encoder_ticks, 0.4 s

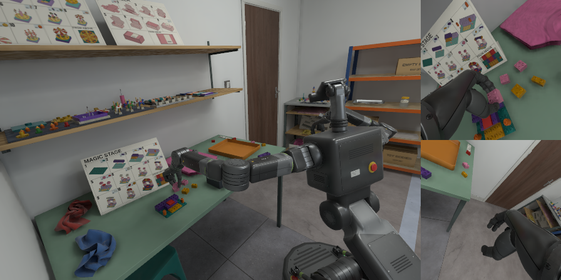R joints 65 69 -28 130 68 -95 47, 449 -300 133, 0 0 -100, 100 0 0, 44, tips 15 17 125, 24 76 125, 6 76 125, -10 40 66, -21 39 60. L joints 69 104 -61 79 95 -52 5, 393 717 88, 1 -1 -100, -89 -46 -1, 26, tips 16 -24 124, 24 -65 126, 7 -65 125, -11 -43 56, -22 -42 51. Torso joints 155. Base. Camera -548 819 648, 89 -30 -34, -35 -93 -9
2791,2829,1730,3529,2817,962,2587,44,15,17,125,24,76,125,6,76,125,-10,40,66,-21,39,60,2839,3233,1359,2948,3131,1456,2106,26,16,-24,124,24,-65,126,7,-65,125,-11,-43,56,-22,-42,51,155,0,0,2048

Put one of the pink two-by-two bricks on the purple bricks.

2791,2829,1730,3529,2817,962,2587,44,15,17,125,23,76,125,6,76,125,-10,40,66,-21,39,59,2863,3192,1323,2713,3256,1439,1860,11,18,-51,116,22,-52,121,5,-52,120,-10,-43,56,-22,-42,51,155,0,0,2048
